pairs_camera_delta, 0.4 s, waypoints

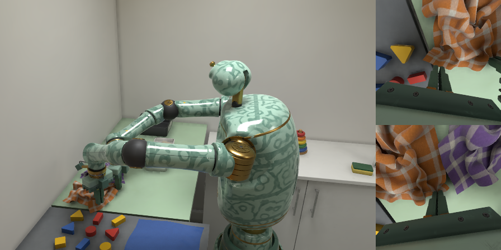R -300 265 1460, -3 91 41, 14 -40 90, 2. L -347 298 1323, -4 92 40, 61 -29 73, 4. Base. Camera 857, 3 -91 -40

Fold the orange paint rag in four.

R: position x=+4 y=-19 z=+3 rotation rx=+0.0 ry=+0.0 rz=+0.0 grip=-2 | L: position x=-6 y=-12 z=-3 rotation rx=-0.1 ry=+15.3 rz=+6.0 grip=+16 | base forward=+0 left=+0 turn_left=+0.0
